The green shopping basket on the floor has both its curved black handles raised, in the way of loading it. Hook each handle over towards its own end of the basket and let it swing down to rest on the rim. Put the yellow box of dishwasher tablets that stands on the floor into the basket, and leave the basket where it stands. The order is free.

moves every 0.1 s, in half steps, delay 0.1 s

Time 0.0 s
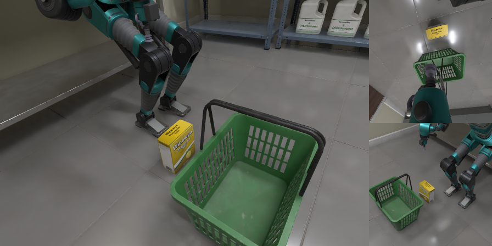C538 R471541395500600500560500580040e406516420

hold
R500504500
R500514500e500512500
R500526500e506530507
R500536500e518552529
R500546500500500502500e526560540
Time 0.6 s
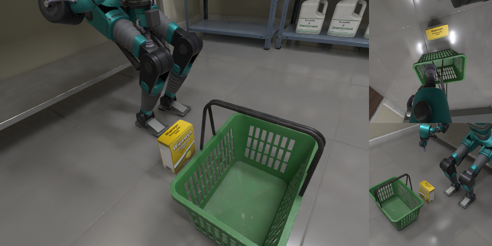C538 R471546395500600500560500580040e408522424

R498562500503500504500e516552527
R496564503503500505500e504544511
R496556503503500505500e500542502
R498552502503500504500e502540498
R498552500503500504500e500540498
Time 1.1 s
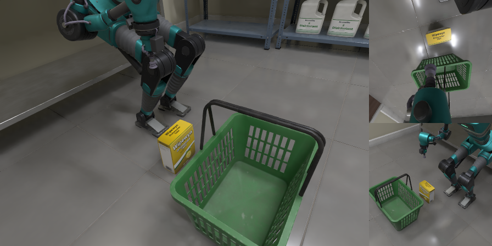C538 R470563396496600503560500580040e410535427

R498548500503500504500e502540500
R498548500503500504500e502540500
R498546502503500504500e502540498
R498546502503500504500e502540498
R500548500503500504500e504540497
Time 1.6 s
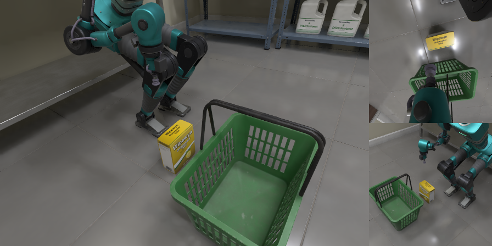C538 R470576396492600506560500580040e411546427

R500546500e504538497
R500542500500500502500e504538497
R502540500500500502500e504538497
R502538498502500502500e505536497
R502532498e505532497
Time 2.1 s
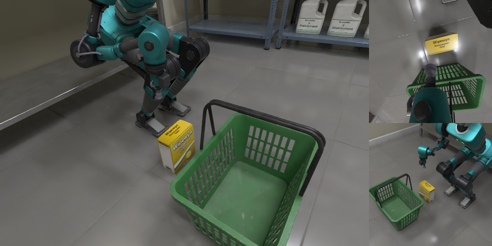C538 R470587396490599507560500580040e412555426

R502522500e505530497
R502510500e504518497
hold
hold
R500502500
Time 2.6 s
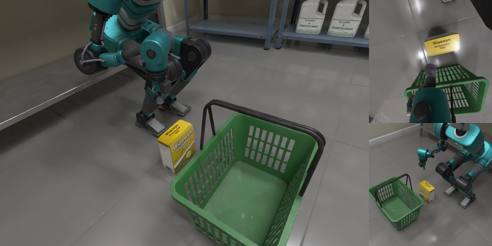C538 R470591396490599508560500580040e412560425

hold
hold
R505498495502508498500
R511496492503516493500
R516494489502524489500
R521492483503530487500
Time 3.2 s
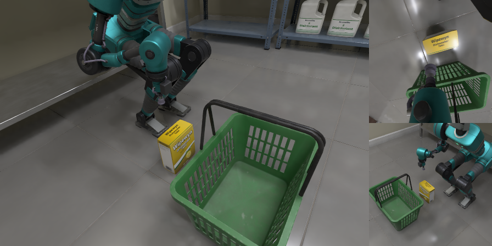C538 R472590394496599510569496573040e415562427

R525492483505532485500
R523492483505534485500
R523492483505534485500
R523494483505534485500
R523494483503534487500
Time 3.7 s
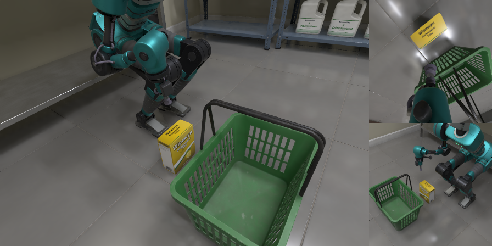C538 R479588389514598513587481546040e424566432

R523494483503534487500
R523494481503534485500
R521494483505532485500
R523496483505532485500
R523496483503534485500e519504512
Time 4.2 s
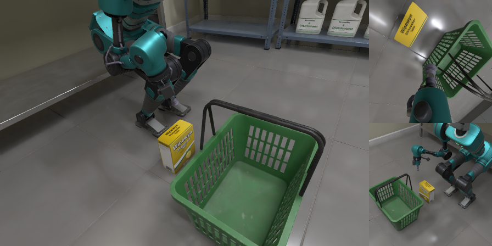C538 R485587384531594510593467516040e433569436

R521496483503534485500e505500505
R522498485505534485500e496500503
R522500485505534485500e487496498
R521498483503534485500e484496499
R521500483503534485500e493496504
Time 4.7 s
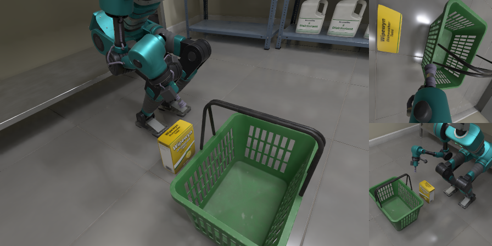C538 R491586380546589501587454484040e432569436

R522502485505532485500e495498507
R522504485505534485500e498498511
R519508484505534485500e494498511
R518510486503532485500e492496512
R518512488503530485500e497496513
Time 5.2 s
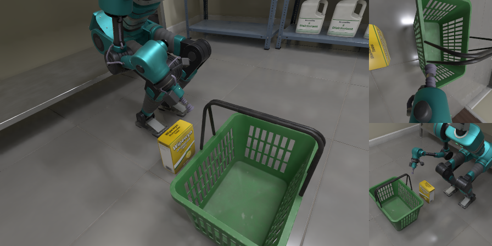C538 R497588376557582488571445456040e431568438

R514512491504524489500e500498512
R507510493503518493500e500498510
R504506497499510496500e499498506
hold
hold
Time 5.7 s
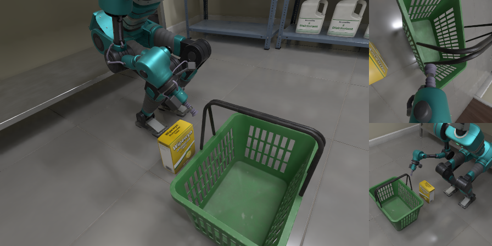C538 R499590374559578481560441446040e431567441

hold
R515516495e499502486
R529536490e499504474
R536546487500502500500e514508477
R538548488
R538540496
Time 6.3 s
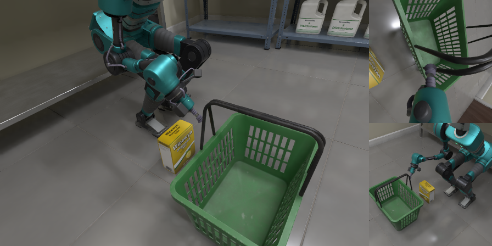C538 R506598372559578481560441445040e434569436

R534526505
R533510524e509502502
R534498538e491498498
R537500550e487498497
R541508553e493498497
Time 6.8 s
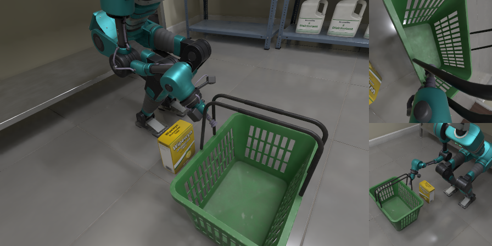C538 R515602377559578480560441445040e436570436

R536514546e498500498
R525514534e497500495
R503506504e489498486
R478498472e478496474
R459492447e465494460
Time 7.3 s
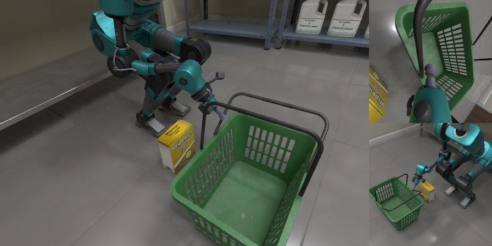C538 R521604384559578480560441445040e433569432

R450488433e457490450
R448488433e459486449
R453490440e463484457
R459494447e468486462
R464498452e473486467
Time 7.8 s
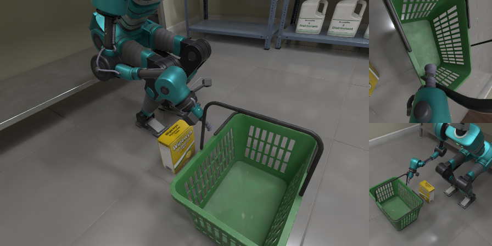C538 R508602368559578481560441445040e423566420

R464506452
R461512451
R467514458
R474510471
R478498502
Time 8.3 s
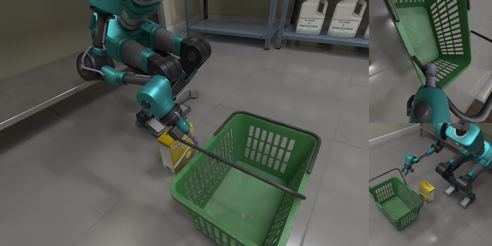C538 R498604355559578481560441445040e417562413

R479486537
R478486562503502505500
R474492573505500513500
R472508575506500521500
R474524573510500529500
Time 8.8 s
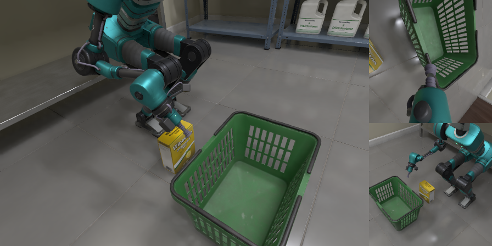C538 R491602369554582482563447444040e411560425

R474532575511500534500
R473536577512500536500e506502527
R473536577512500536500e507504525
R472534575512500536500e511506526
R474532575511500534500e514506528
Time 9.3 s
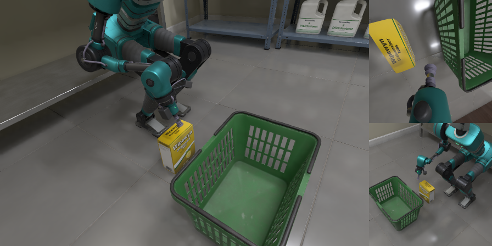C538 R484611390524597492576476440040e413561433

R476532570511500533500e515504525
R481526555510500527500
R487518537508500519500
R494508520504500509500
hold
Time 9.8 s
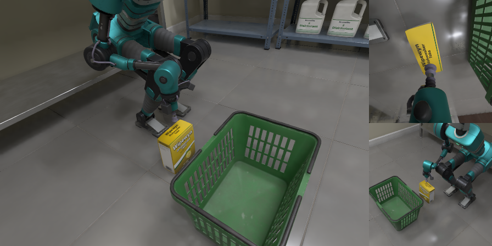C538 R479618405500600500579500439040e416562438

R500500500
hold
R500504500500500500460
R498518500
R496532499
R491544498
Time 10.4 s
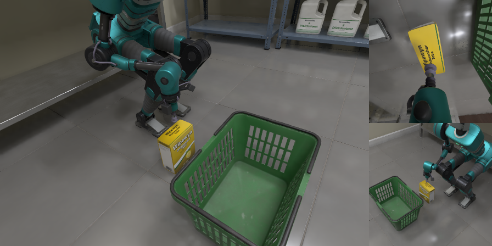C538 R478620405499600500579500439000e416562438

R492550500
R494544499
R496532499
R498526500e502504491
R500522500
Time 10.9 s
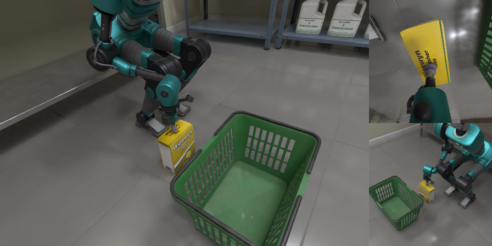C538 R477632405499600500579500439000e418563437

R500512500
hold
hold
R500502500
R500480500
R502454498
